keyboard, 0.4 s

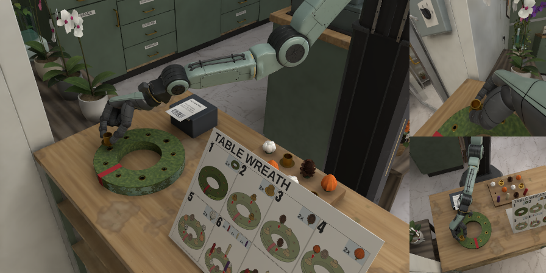R -294 729 950, -43 73 -52, -77 0 64, 12, tips 20 34 148, 21 77 150, 8 54 75, -14 51 68. Camera 810, -1 61 79, 100 1 0

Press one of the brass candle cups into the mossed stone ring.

> a1 f6 i1 x12 thumb 0 7 -2 index 2 -7 -3 ring 0 1 0
